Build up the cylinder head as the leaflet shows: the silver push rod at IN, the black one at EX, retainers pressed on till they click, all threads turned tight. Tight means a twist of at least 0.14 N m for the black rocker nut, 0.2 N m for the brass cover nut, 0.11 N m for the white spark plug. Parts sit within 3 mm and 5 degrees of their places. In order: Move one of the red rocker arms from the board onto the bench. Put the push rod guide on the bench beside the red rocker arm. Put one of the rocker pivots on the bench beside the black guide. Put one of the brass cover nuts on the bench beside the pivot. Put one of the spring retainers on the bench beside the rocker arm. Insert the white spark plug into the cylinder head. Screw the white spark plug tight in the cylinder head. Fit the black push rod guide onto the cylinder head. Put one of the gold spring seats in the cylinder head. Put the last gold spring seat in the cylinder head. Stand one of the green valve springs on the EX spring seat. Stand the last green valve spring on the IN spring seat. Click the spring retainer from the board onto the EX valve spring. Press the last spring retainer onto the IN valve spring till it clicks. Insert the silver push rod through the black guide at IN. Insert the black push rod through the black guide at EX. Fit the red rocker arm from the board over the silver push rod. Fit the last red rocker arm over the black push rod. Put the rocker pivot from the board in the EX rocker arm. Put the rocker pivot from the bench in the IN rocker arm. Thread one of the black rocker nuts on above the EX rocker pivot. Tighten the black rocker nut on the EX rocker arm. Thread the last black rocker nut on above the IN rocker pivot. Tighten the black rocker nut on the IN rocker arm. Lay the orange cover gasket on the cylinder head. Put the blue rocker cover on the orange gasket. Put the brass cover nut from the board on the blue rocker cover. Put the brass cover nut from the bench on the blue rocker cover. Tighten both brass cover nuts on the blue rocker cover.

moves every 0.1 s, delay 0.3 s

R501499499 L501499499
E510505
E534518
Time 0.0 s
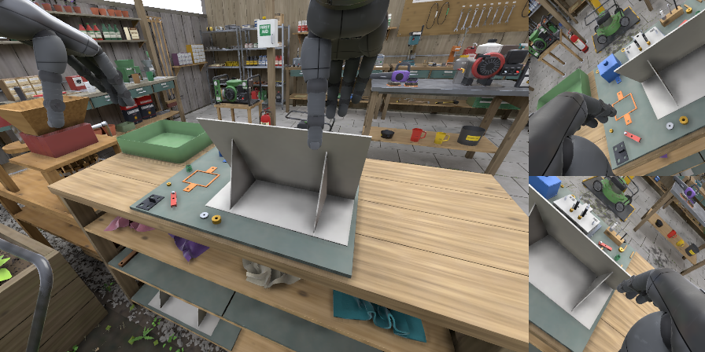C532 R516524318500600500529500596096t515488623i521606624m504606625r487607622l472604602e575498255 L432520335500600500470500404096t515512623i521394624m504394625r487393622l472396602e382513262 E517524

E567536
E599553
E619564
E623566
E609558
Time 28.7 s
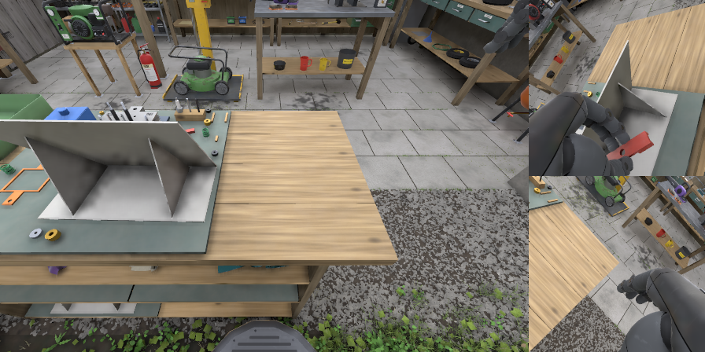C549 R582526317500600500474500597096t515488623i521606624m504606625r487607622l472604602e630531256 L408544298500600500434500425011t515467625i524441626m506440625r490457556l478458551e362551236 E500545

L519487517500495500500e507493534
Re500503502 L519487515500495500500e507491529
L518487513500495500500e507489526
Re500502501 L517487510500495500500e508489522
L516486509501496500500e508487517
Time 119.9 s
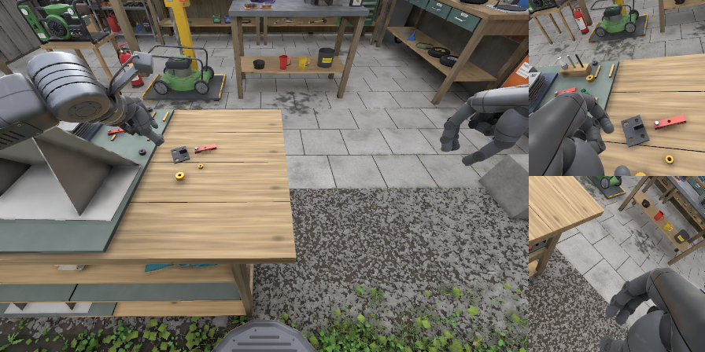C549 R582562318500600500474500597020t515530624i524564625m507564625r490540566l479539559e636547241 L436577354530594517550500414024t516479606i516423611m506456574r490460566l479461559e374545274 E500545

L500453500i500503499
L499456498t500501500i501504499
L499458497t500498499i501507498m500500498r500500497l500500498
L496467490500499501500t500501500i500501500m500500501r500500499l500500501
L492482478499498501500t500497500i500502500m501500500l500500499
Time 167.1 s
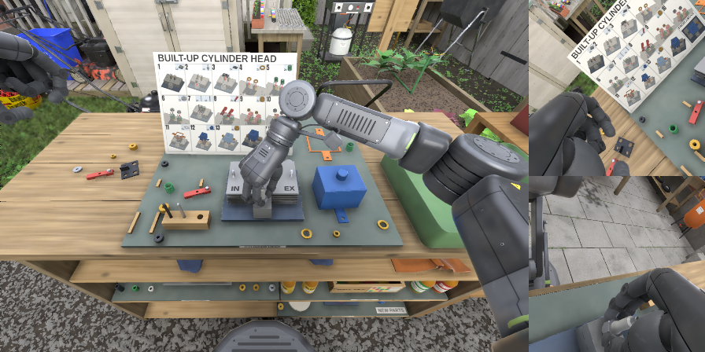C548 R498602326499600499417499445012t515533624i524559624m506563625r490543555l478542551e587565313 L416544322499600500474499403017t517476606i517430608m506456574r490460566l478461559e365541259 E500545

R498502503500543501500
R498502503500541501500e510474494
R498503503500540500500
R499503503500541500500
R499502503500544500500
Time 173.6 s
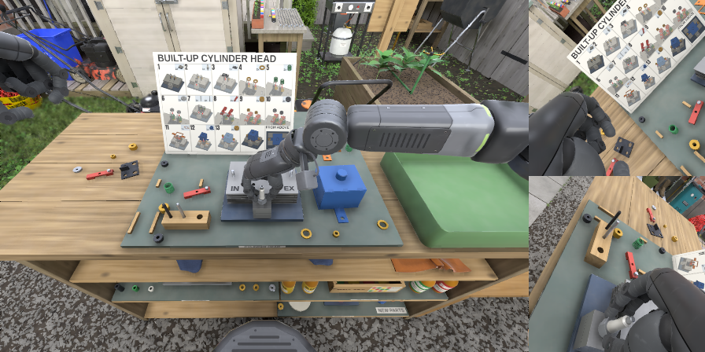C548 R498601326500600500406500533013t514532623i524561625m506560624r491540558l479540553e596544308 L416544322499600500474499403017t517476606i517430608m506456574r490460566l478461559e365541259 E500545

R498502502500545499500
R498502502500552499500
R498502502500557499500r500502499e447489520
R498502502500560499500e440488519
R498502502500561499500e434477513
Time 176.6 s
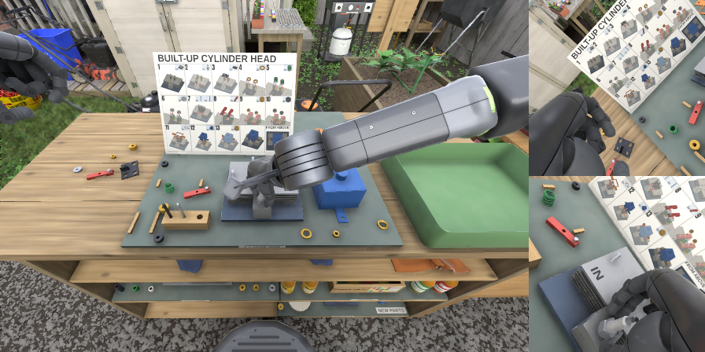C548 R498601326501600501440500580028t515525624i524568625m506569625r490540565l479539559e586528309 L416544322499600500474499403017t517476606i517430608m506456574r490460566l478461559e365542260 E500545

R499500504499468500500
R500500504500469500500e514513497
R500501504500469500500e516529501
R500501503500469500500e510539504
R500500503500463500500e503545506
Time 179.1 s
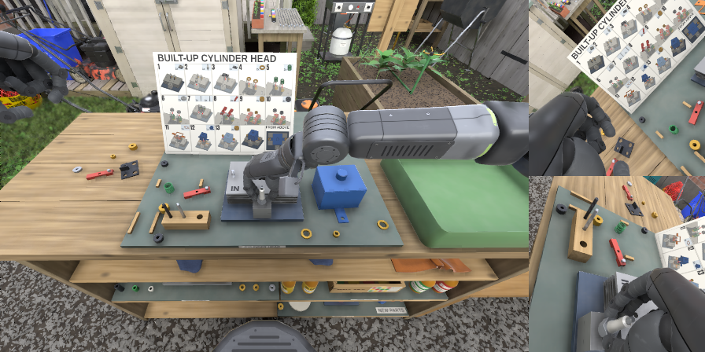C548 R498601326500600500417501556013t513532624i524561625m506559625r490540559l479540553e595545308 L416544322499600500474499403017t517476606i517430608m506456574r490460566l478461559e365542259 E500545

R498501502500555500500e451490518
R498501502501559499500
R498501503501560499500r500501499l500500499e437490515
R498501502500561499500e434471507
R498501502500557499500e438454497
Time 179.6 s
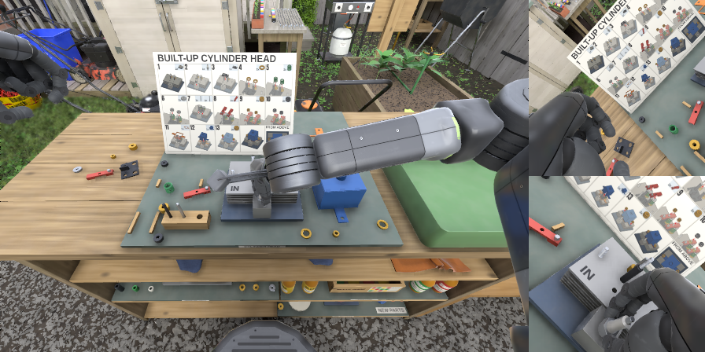C547 R498602326499600499496501600013t514532624i524561625m506558625r490542557l478542551e577544316 L416544322499600500474499403017t517476606i517430608m506456574r490460566l478461559e365542260 E500545

R498501503500554499500e444455491
R499501503500541499500e461469491
R499501503500520499500
hold
hold
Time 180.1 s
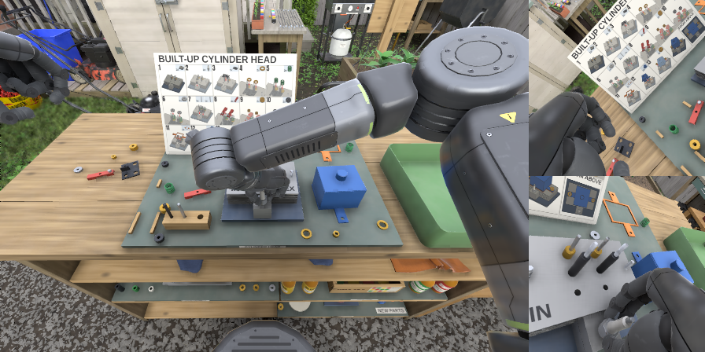C547 R498602326500600500580500561013t513532624i524561625m506558625r490542556l478542551e552530317 L416545323499600500474499403017t517476606i517430608m506456574r490460566l478461559e366542260 E500545

hold
R499501503500499500500t503510498i499495499m500497499
R499501503500498500500t500501500i500500501m500499500
R499501503500498500500t500499500i500501500m500501500
R499501503500496500500t500499500i500502500m500502500
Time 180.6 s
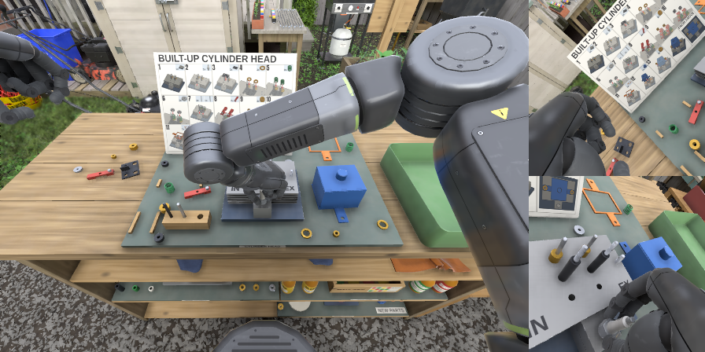C547 R498602326500600500582500557013t513532624i524561625m506558625r490542556l478542551e550530316 L416544323499600500474499403017t517476606i517430608m506456574r490460566l478461559e365542260 E500545

R499502503499486500500t501499499i500502499m500503499
R499502502499473500500t501498500i500503500m500503500
R499501502500460500500t502495500i500505500m500508500r500500503l500499503e522483494
R499501501500450500500m501508500r500499504
R500501501499446500500t501498500i500503500m501505500r500497504l501498506
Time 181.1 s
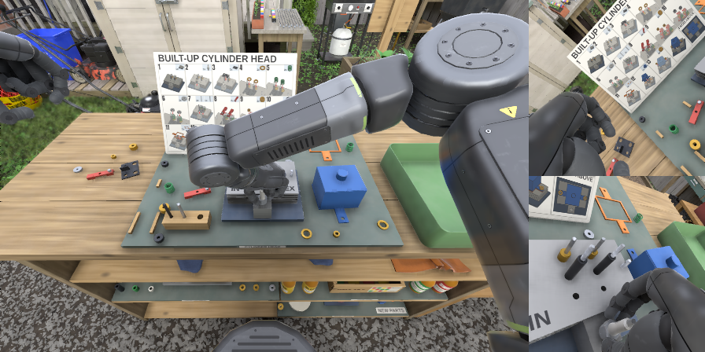C548 R498602326500600500573500569019t513528624i524563625m506561625r490542556l478542551e552529316 L416545323499600500474499403017t517476606i517430608m506456574r490460566l478461559e366542260 E500545

R500501501499444500500t501501500r500499505l501499504e549492489
R500502501499444501500m500499500r500499504l500500503
R499502501499445501500r500500504l500500502e549496483
R499501501500450501500r500500502
R499501502500454500500r500500502e527491484
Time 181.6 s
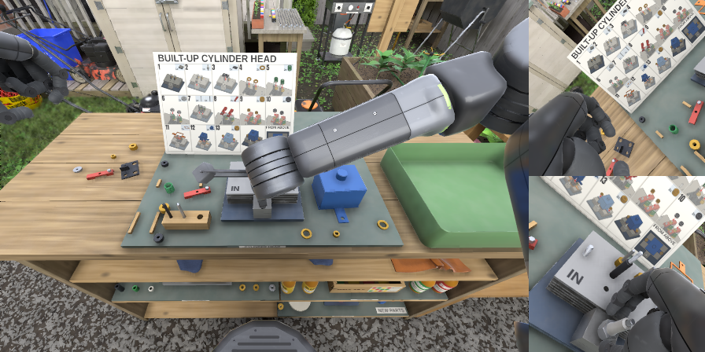C548 R498602326501600500477500597028t515525624i524568625m507569625r490540563l478540557e578528312 L416544322499600500474499403017t517476606i517430608m506456574r490460566l478461559e365542259 E500545

R499501502499459500500l501500501
R498501503499466500500
R499501504499469500500
R500501505500469500500l500499501
R500500504500468500500e514527501
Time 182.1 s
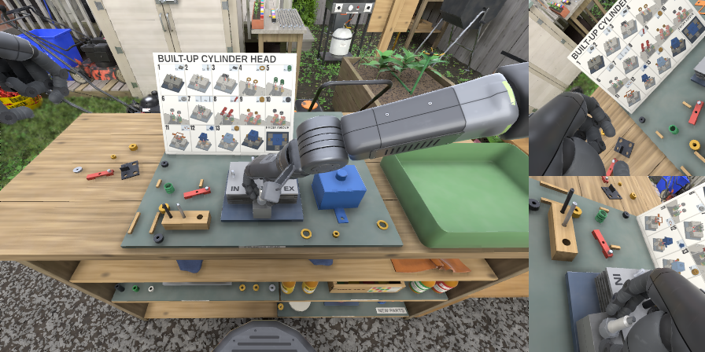C547 R497602326500600500415500552028t515526624i524568625m506568625r490540566l479540559e590527307 L416544323499600500474499403017t517476606i517430608m506456574r490460566l478461559e365542260 E500545

R500501503500466500500e513541504
R500501503500463500500e505545506
R500501503500459500500
R500501503500453499500
R499501503500450500500t500504500i500495500m500496500
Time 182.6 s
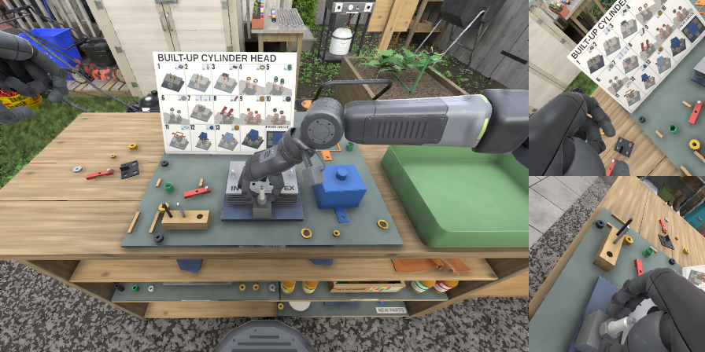C548 R497601326500600500400500502028t515526624i524568625m506568625r490540566l479539560e594541309 L416544322499600500474499403017t517476606i517430608m506456574r490460566l478461559e365542260 E500545

R498502503500451500500
R499502503500464500500t500504500i500495500m500496500
R499501502500482499500t500503500i500494500m500496500
Rt500503500i500499500m500496500
Rt500499500m500496500
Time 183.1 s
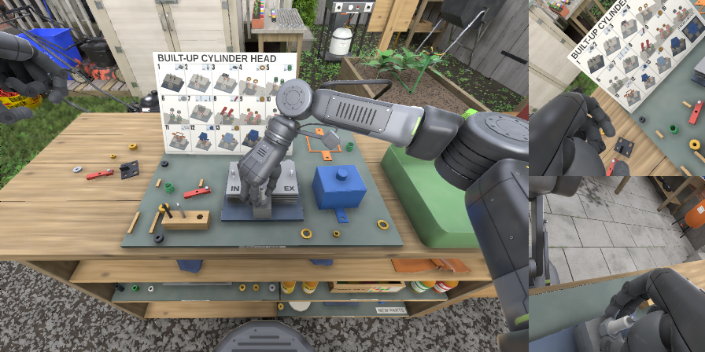C548 R498602326499600499435499424020t515529624i524563626m506564625r490540566l479539560e578557316 L416544322499600500474499403017t517476606i517430608m506456574r490460566l478461559e365542259 E500545

R500502503500508500500t500503499i499496499m500499499
R500502504500522500500t501510497i499492498m500496498r500501498l500501498e528488491
R501502504501536500500t502516495i498490497m500494497r500500497l501500497e539484486
R501502503501546500500r500500497l501501497e544480482
R500501502500549501500t503515496i498489497m499494498r500500497l501501497
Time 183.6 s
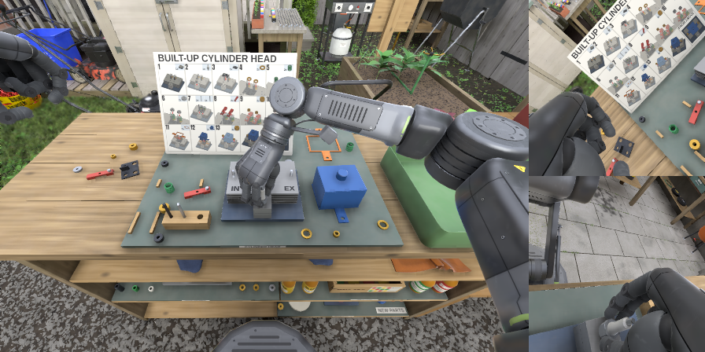C548 R498602326500600500428500431016t515530624i524561626m506562625r490540566l479539559e580556316 L416544322499600500474499403017t517476606i517430608m506456574r490460566l478461559e366542259 E500545

R500501502500544501500t504516495i498488496m499493497r500500497e531464482
R499501503500541501500t504517495r500500497l500500498
R499501503500538500500r500500497l500500498
R499501502500536500500t504513496i498490497m500496499l500500498
R499501502500535500500m500497499r500501497l500501498e504484494 Le496502486
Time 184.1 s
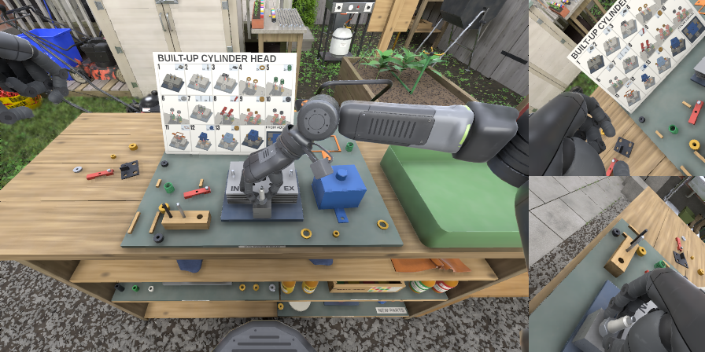C548 R498602326501600500400501497013t514532623i524561626m506560624r490540561l479540555e593549310 L416544322499600500474499403017t517476606i517430608m506456574r490460566l478461559e365542260 E500545

R499502502499538500500t505515495i498489496m500496498l500501498e501510501
R499502502500544500500t505518494i497488495m500494497e496523507
R499501502500548500500i497488496r499501499l500501499
R499501502500551500500i497488496
R499501503500553500500t506517494m500495498r500501499
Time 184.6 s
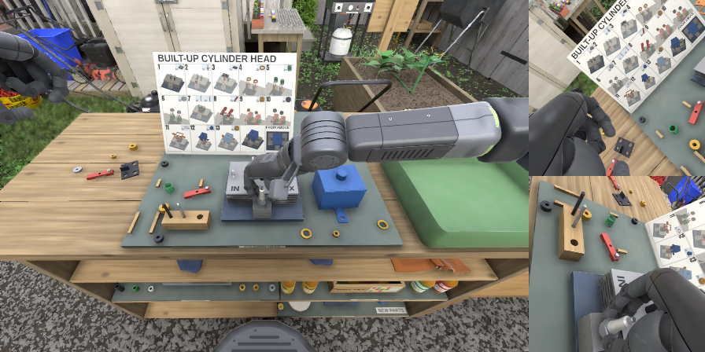C547 R498602326501600500426501567013t513532623i525561626m506560624r490541557l479541552e594545309 L416545323499600500474499403017t517476606i517430608m506456574r490460566l478461559e365542259 E500545

R498501503500555499500e444486518
R498501503500555499500e438477514
R498501502500555499500e438469508
R499501502500553499500e441460500 Le496504487
R499501503500549499500e448462495
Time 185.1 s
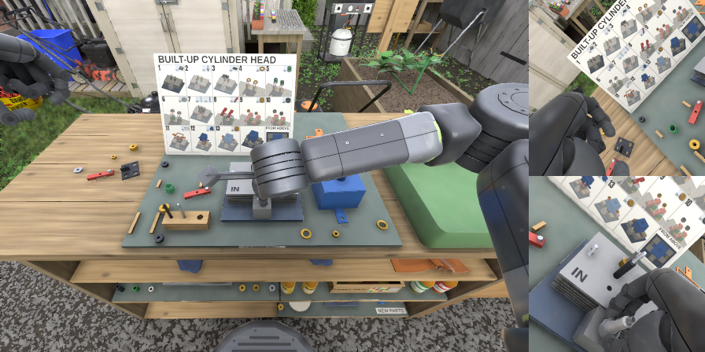C547 R498602326499600500502500600013t514532624i524560626m506559624r490542556l478542551e578546316 L416545323499600500474499403017t517476606i517430608m506456574r490460566l478461559e365542259 E500545

R499501503499540499500e457468492
R499501503499522499500
R499501503499508499500 L501501503
hold
hold
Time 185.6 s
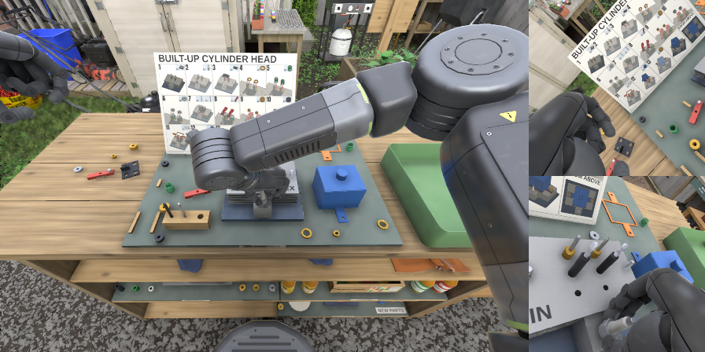C547 R498602326500600501575500566013t514531624i524560626m506559624r490542556l478542551e553531317 L416544323499600500474499403017t517476606i517430608m506456574r490460566l478461559e366542260 E500545

R499501502499499500500t504512497i499493498m500498499r500501500
R499501503500498500500t501502500i500499500m500499500r500501500
R499501503500498500500t500499500i500501500m500501500r500499500
R499501502499497500500t500499500i500502500m500502500r500499500
R499501502499487500500t501499500i500503500m500503500
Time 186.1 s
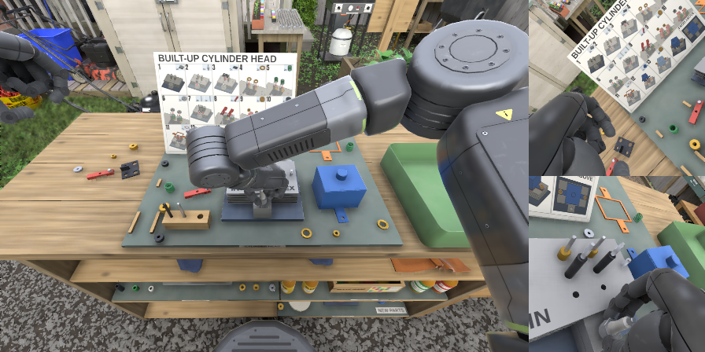C547 R498602326500600501575499566014t513530624i524560626m506559624r490543556l478542551e552531317 L416544323499600500474499403017t517476606i517430608m506456574r490460566l478461559e366542260 E500545

R499501501499474500500t501499500i500503500m500503500e513485495
R499502501499459500500t502496500i500507500m500506501r500499502l500499502
R500502501499450500500t502496500i500505500r500499504l501498503
R500501501499446500500t501498500l501498506e543489490
R500501500499445500500m501502500r500499506
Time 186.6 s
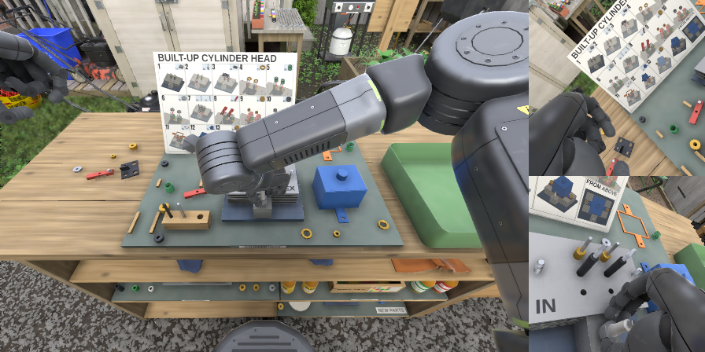C548 R498602326500600501554500584021t513527624i524564626m506563624r490542556l478542551e556529316 L416544322499600500474499403017t517476606i517430608m506456574r490460566l478461559e366541259 E500545

R499501500499445500500t500501500l500500503e549496485
R499502501499447500500r499500504l500500502
R499501502500451501500l500500502e537497483
R499502502499456501500r500500502e525488484
R499501502499461500500r500500501
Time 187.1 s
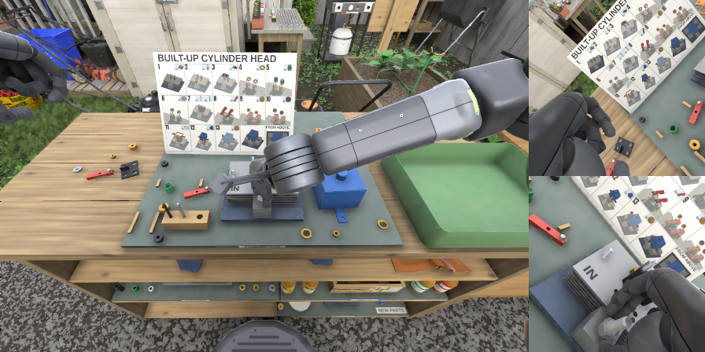C548 R498602326501600500452500587028t515525624i524568626m507568625r490540564l479540558e584529310 L416544322499600500474499403017t517476606i517430608m506456574r490460566l478461559e365542259 E500545

R499500504499466500500
R499501504499468500500
R499501504500469500500e514518499
R499501503500467500500e515536502
R500501503500463500500e509545505
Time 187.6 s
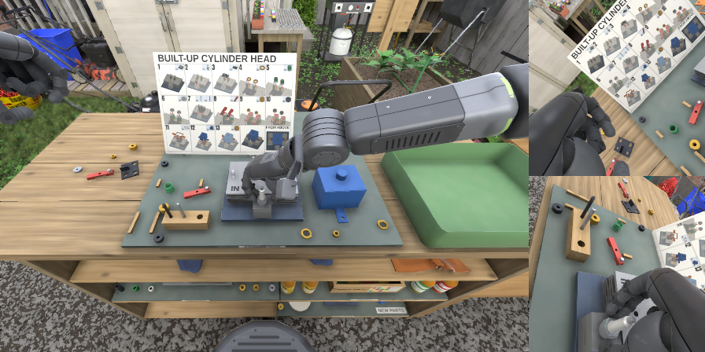C548 R498602326500600500407500536028t515525624i524568626m507568625r490540566l479540559e591529307 L416544323499600500474499403017t517476606i517430608m506456574r490460566l478461559e365542259 E500545

R501501504500460500500e498542507
R500501504500455500500
R499501503500449499500t500501500i500497499m500499500
R498502502500449499500t500505500i500494499m500496500
R499502503500454500500i500494500m500496500e469498511
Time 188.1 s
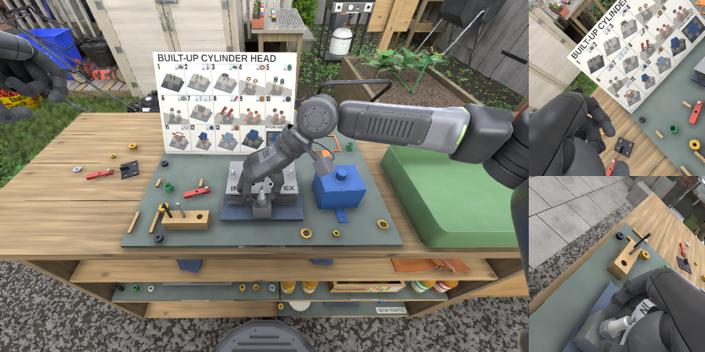C548 R498602326500600500405500468028t515525624i524568626m507568625r490540566l479540559e590553312 L416544322499600500474499403017t517476606i517430608m506456574r490460566l478461559e365542259 E500545

R499501503500470500500t500504500m500496500
R500501503501487500500t500504500i500496500m500496500
Rt500504500i499500499m500496500
Rt500500499i499498500m499500500
R500502503500512499500t501506498i499495499m500497499r500500499
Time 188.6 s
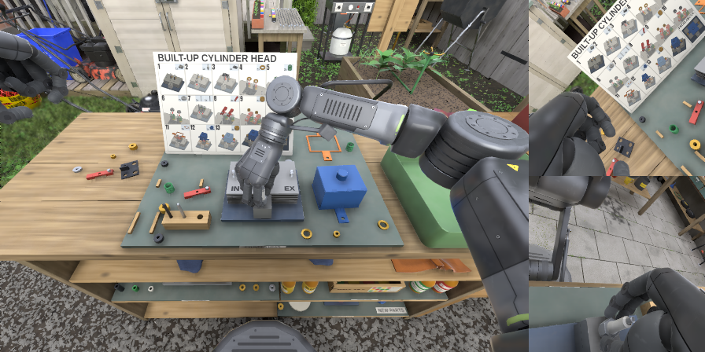C548 R498602326499600500444500417018t515530624i524563626m507563625r490540566l479540559e575557317 L416544322499600500474499403017t517476606i517430608m506456574r490460566l478461559e366542259 E500545

R499502503500526499500t502514496i499491498m500494497r500500497l500500498
R500502503500540500500t502520494i498489496m500491496e541487486
R500502503500549500500t503519494r500500497l501500497
R500501502500549501500i498488496r500500497
R500501502500545501500m499493497l501501498e532466482
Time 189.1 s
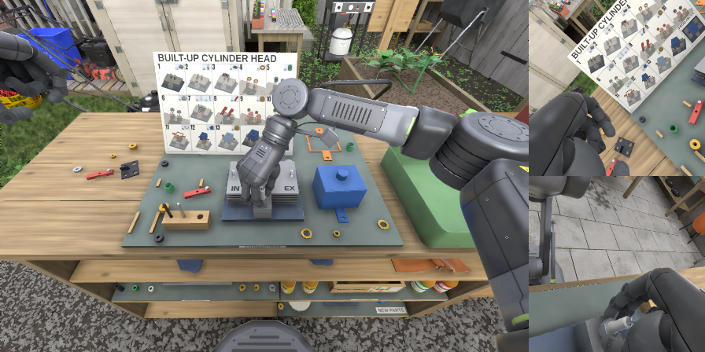C548 R498602326501600500425501434014t514532624i524561626m506561624r490540564l478540558e579557316 L416544322499600500474499403017t517476606i517430608m506456574r490460566l478461559e366542259 E500545

R499501502500541501500t505518494r500500497l500501498
R499501503500538501500l500500498e513459487
R499501502500536500500t505517494m500494498r500501497l500500498
R499501502500536500500t505513496i498491497m500497499l500501498e503481495 Le496503487
R499501502499537500500r500501498l500501498
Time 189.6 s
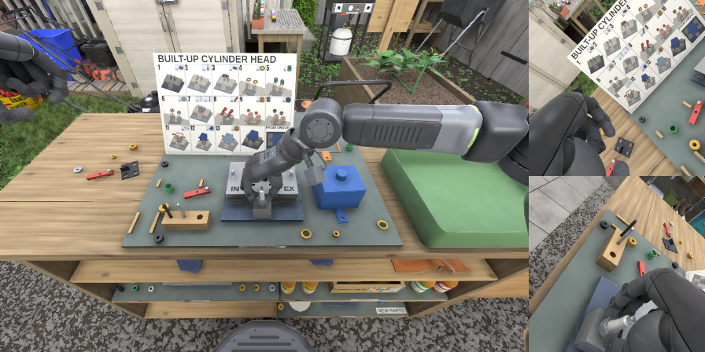C547 R498602326500600500401500517013t513533624i525561625m506559624r490540560l479540554e595544308 L416544323499600500474499403017t517476606i517430608m506456574r490460566l478461559e365542259 E500545

R499501502499539500500t505515495i497490496m500495498r500501498l500501498
R498501502500542500500t506518494i497488496m500494498r500501499
R498501502500548500500r500501499
R498501503500553499500r499502499
R498501503500555499500e446488517
